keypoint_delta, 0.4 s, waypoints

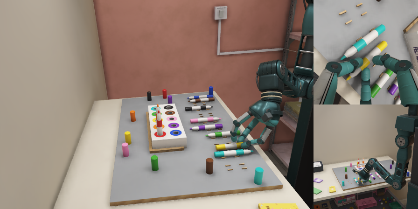R 250 458 692, -57 82 -5, -48 -29 83, 19, tips 0 -15 153, 21 12 152, -13 7 153. Camera 498, -2 41 91, 100 6 0

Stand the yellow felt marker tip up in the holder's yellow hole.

R489476505499500510515512487t500508496i500500500m513492492
